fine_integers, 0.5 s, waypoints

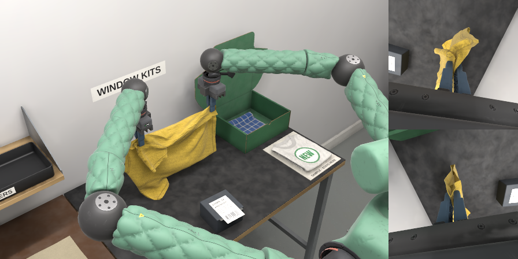R 869 -92 287, 2 0 -100, -100 -2 -2, 4. L 866 240 287, 2 0 -100, 100 2 2, 5. Base. Camera -201 833 1223, 63 -50 -59, -63 -78 -2
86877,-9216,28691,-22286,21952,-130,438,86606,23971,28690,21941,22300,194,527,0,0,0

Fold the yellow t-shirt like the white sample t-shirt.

91044,-9080,24793,-22174,21813,-359,0,90744,24038,24842,21787,22149,505,0,-4,-3,-2
